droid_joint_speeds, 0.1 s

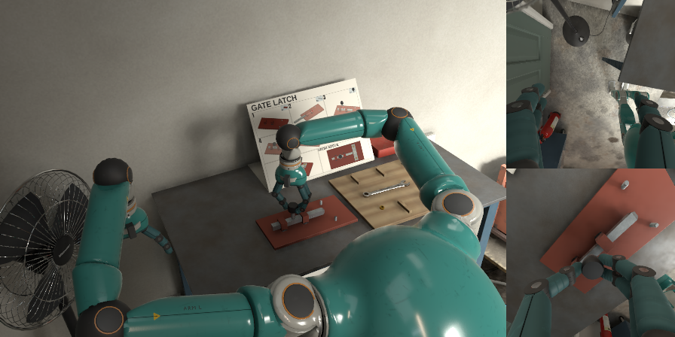R joints 124 52 -80 98 104 -90 -146, 494 -62 78, -1 -1 -100, -77 -64 1, 21, tips 0 -18 144, 12 19 146, -12 20 146. L joints 149 109 -96 106 -68 109 -60, 399 423 207, 0 0 -100, 0 -100 0, 126, tips 0 75 145, 12 -74 147, -12 -74 147. Torso joints 384. Base. Camera -406 544 942, 73 -40 -55, -51 -86 -7

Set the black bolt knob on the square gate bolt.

[0.12, 0.02, -0.24, -0.04, 0.12, 0.17, 2.04, 0.95, 0.000, 0.000, 0.000, 0.000, 0.000, 0.000, 0.000, 0.000, 0.000, -0.03, 0.00, -0.03, 0.01, -0.01, -0.04, -0.01, 0.00, 0.000, 0.000, 0.000, 0.000, 0.000, 0.000, 0.000, 0.000, 0.000, 0.010, 0.000, 0.000, 0.00]
